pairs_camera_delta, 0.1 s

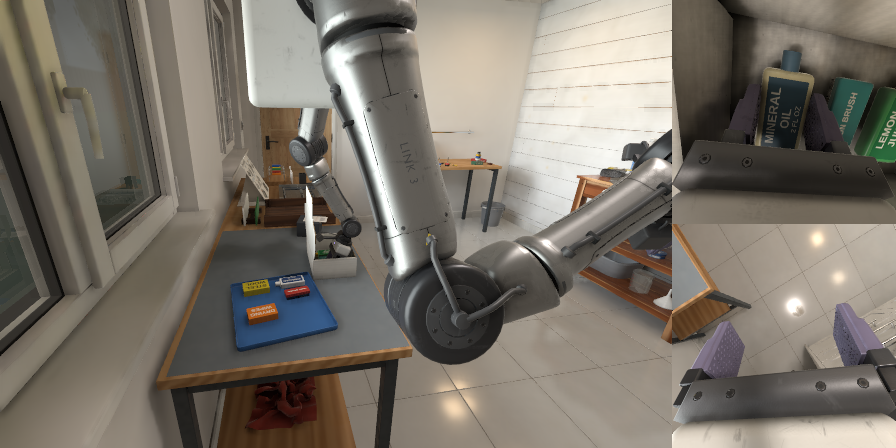R 434 26 499, 20 54 82, 98 -2 -22, 94. L -18 158 1229, -43 87 25, -18 -35 92, 46. Base. Camera 605, 2 -94 -35

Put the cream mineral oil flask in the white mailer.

L: position x=+0 y=+0 z=+0 grip=+15 | base forward=+0 left=+0 turn_left=+0.0
